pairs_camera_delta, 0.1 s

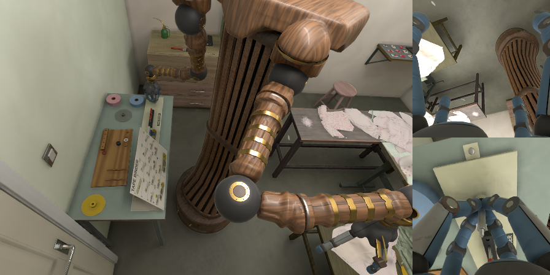R -422 -304 1802, -10 60 79, 59 68 -44, 5, tips 0 -12 179, 13 0 179, 0 13 179, -12 0 179. L 461 321 742, -10 60 79, -90 28 -32, 195, tips 0 110 179, 110 0 179, 0 -110 179, -110 0 179. Base. Camera 1339, 10 -60 -79

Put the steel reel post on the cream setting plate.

R: position x=+0 y=-1 z=+0 rotation rx=-2.5 ry=+15.4 rz=+20.3 grip=-5 thumb thumb_x=+1 thumb_y=+13 thumb_z=-7 index index_x=-20 index_y=-3 index_z=-12 middle middle_x=+3 middle_y=-20 middle_z=-12 ring ring_x=+18 ring_y=-1 ring_z=-11 | L: position x=+0 y=+0 z=+0 | base forward=+0 left=+0 turn_left=+0.0
